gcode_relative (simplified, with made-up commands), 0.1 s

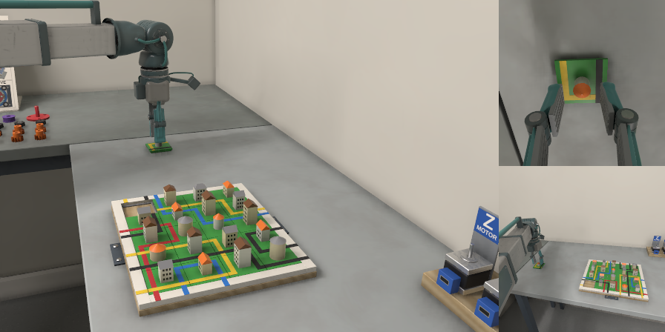R 708 241 40, -1 0 -100, 5 -100 0, 36. Base. Camera 522 -851 404, 34 86 -38, 93 -35 2

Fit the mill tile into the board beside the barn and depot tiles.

G91 G1 X0.0 Y0.1 Z-1.4
